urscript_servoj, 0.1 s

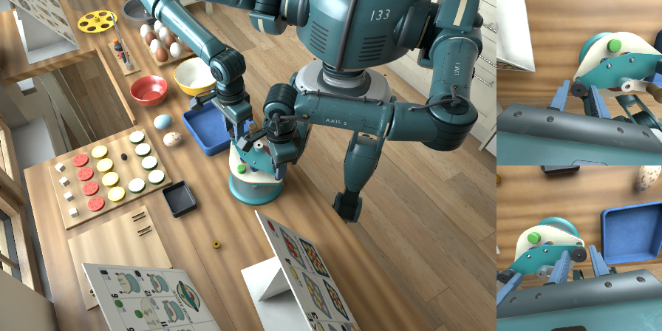R joints 121 53 -124 129 -81 72 100, 349 -207 153, 0 0 -100, -52 -86 0, 36. L joints 92 4 -91 88 92 -89 30, 415 -62 153, 0 0 -100, -80 -59 0, 36. Torso joints 443. Base. Camera 921 92 869, -54 -25 -80, -38 92 -3
servoj([2.1035, 0.9286, -2.1669, 2.2472, -1.4179, 1.2580, 1.7423]) # right
rq_move(171) # right
servoj([1.5980, 0.0763, -1.5925, 1.5289, 1.6016, -1.5570, 0.5171]) # left
rq_move(171) # left
set_torso([0.443])
set_base([0.000, 0.000, 0.0000])

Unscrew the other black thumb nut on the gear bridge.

servoj([2.1281, 0.9183, -2.1971, 2.2478, -1.4108, 1.2388, 2.2372]) # right
servoj([1.5922, 0.0825, -1.5868, 1.5322, 1.5983, -1.5565, 0.0172]) # left
set_base([0.000, 0.000, 0.0001])
